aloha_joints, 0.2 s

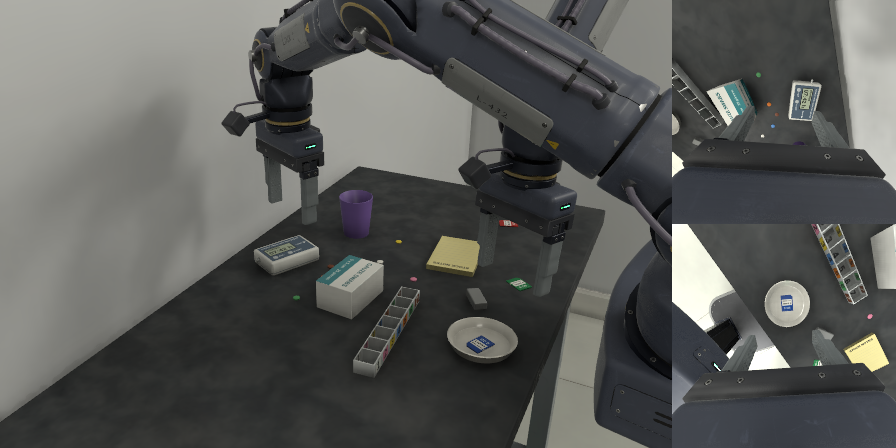R joints -39 48 12 114 -37 37 5, 298 81 108, 2 5 -100, 97 -25 0, 80. L joints 0 63 18 56 -38 70 -79, 631 131 123, 1 0 -100, 97 -25 1, 84. Torso joints 534. Camera 1 771 527, 58 -69 -44, -77 -64 -2
[-0.003, 1.092, 0.312, 0.984, -0.667, 1.223, -1.386, 0.76, -0.684, 0.845, 0.203, 1.983, -0.639, 0.643, 0.093, 0.73, 0.534]

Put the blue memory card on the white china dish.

[-0.002, 1.093, 0.314, 0.983, -0.669, 1.224, -1.385, 0.76, -0.675, 0.779, 0.230, 2.016, -0.610, 0.681, 0.078, 0.73, 0.534]
